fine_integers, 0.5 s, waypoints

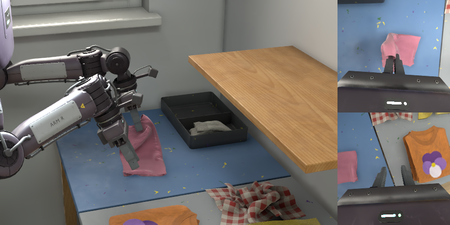R 421 -123 130, 43 -18 -88, -11 -98 15, 36. L 460 119 108, 25 -11 -96, -2 -99 11, 3. Base. Camera 299 -1371 845, 15 90 -42, 99 -16 1
42091,-12298,12983,28948,-1082,6768,3632,46004,11854,10823,30068,-89,3903,310,0,0,0

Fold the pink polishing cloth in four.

42094,-12308,12971,28943,-1080,6769,3632,46303,6735,7167,30697,-277,3151,48,-4,8,-3
